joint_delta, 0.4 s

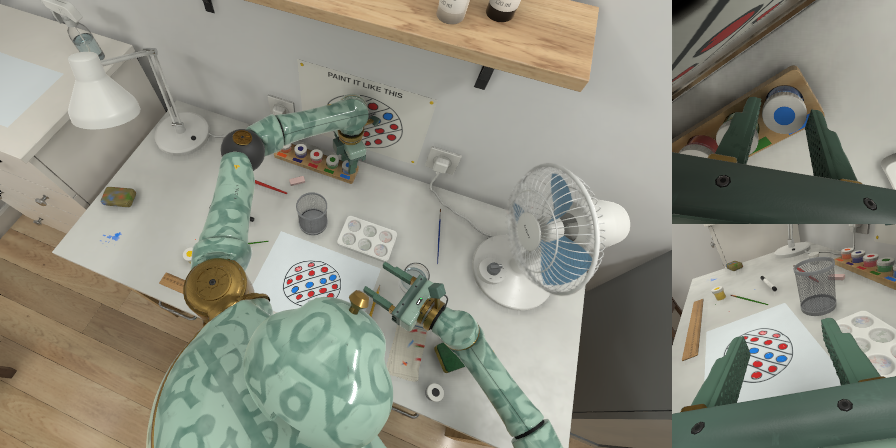R joints 83 26 -90 106 -48 27 -82, 411 127 876, -23 96 -17, 97 24 0, 64. L joints 106 57 -100 68 123 -97 25, 597 467 798, 0 0 -100, -26 -97 0, 41. Torso joints 182. Base. Camera 156 -31 1700, 29 36 -89, 79 -61 1

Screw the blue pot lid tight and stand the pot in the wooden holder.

R500501500501500499500500 L540515503534526445543510 B500500500
